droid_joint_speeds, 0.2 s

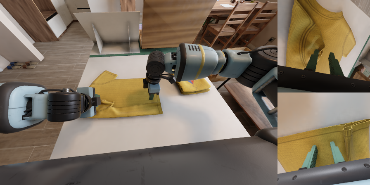R joints 119 29 -98 102 86 -82 -15, 491 -102 815, 0 0 -100, -100 2 0, 36. L joints 120 48 -103 139 44 -83 5, 458 172 853, 58 -1 -82, 82 -1 58, 29. Torso joints 354. Base. Head -6 54. Camera 204 -7 1244, 58 -6 -81, -10 -100 0

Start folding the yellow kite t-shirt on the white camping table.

[0.00, 0.00, 0.00, 0.00, 0.00, 0.00, 0.00, 0.67, 0.30, -0.06, 0.31, -0.47, 1.28, 0.08, -0.60, 0.74, 0.000, 0.000, 0.000, 0.00, 0.00, 0.00]
